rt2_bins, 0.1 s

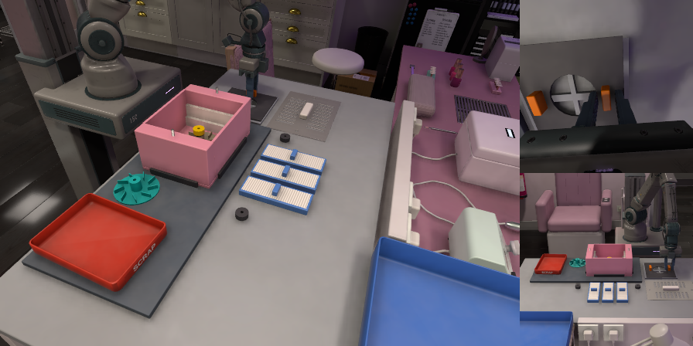R 457 164 886, 0 0 -100, -1 100 0, 25. Base. Camera 803 -760 1399, -24 72 -65, 94 35 5

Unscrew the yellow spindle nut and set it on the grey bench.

0 128 128 137 128 128 128 167 128 128 128
